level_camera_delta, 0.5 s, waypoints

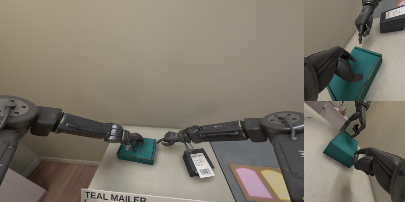R 87 571 369, -23 97 9, -91 -25 32, 0, tips 27 66 79, 24 93 102, 5 34 54, -8 32 49, -18 32 46. L -75 541 333, 13 98 -14, -62 -3 -78, 26, tips 13 -12 104, 13 -66 106, 5 -36 63, -8 -34 55, -18 -33 50. Base. Camera 1452, 0 55 83, 100 0 0

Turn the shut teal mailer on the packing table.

R474503413500522501500t500500500i500500500m500500500r500500500l500500500 L442506557507529508499t500500500i500500500m500500500r500500500l500500500 B500500500
